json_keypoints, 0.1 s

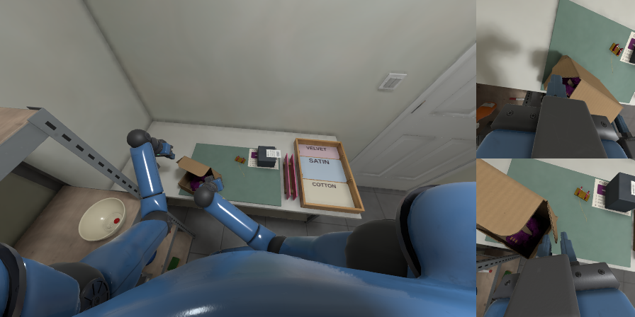R 474 59 181, 64 -12 -76, 10 -97 23, 22. L 609 267 244, 30 -19 -93, -18 -97 15, 0. Base. Head -7 55. Camera 102 -8 896, 57 -7 -82, -12 -99 0
{"right": {"points": [397.2, 73.0, 271.8, 471.8, 78.9, 175.8, 475.9, 38.3, 185.6]}, "left": {"points": [573.2, 290.1, 355.7, 607.5, 257.2, 245.1, 611.0, 276.7, 242.2]}, "base": [0.0, 0.0, 0.000], "head": [-0.121, 0.959]}

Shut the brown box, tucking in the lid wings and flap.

{"right": {"points": [397.0, 72.9, 271.8, 471.7, 78.3, 175.8, 475.7, 38.7, 185.4]}, "base": [0.0, 0.1, 0.000], "head": [-0.120, 0.959]}
